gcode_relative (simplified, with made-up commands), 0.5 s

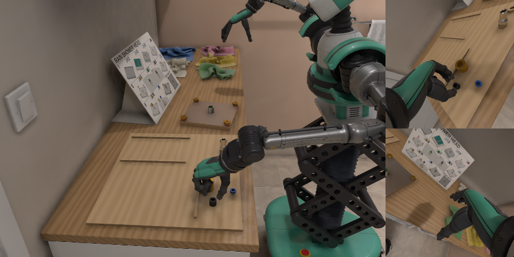R 400 -328 239, 0 0 -100, 100 0 0, 96, tips 15 -12 123, 21 106 124, 4 106 125, -13 107 122, -28 104 102. L 474 508 51, 0 -1 -100, -88 48 -1, 24, tips 15 -27 125, 24 -67 126, 6 -67 125, -10 -40 66, -22 -39 60. Base. Camera 446 1185 625, 10 -87 -49, -100 -10 -3

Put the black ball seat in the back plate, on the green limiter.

T2 G91 G1 X-0.5 Y1.0 Z-9.4 A0.0 B0.0 C0.0 S24.8
